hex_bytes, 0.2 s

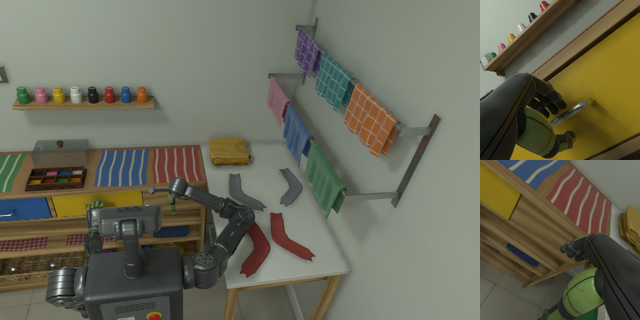R -192 1147 1143, 0 100 0, -20 0 98, 96, tips 15 -12 123, 21 106 124, 4 106 125, -13 107 122, -28 104 102. L -565 1320 1249, -18 43 88, 9 90 -42, 34, tips 15 -22 124, 21 -71 126, 4 -72 126, -12 -71 121, -28 -74 109. Base. Camera 1383, 6 60 79, 100 -10 0

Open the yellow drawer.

8008008008008008000008008008008008008008008008008008008008008008007FB7FB80981B81A80DBF48017CB8018008577F480084A7F480083F7FF7FF83E800800800800
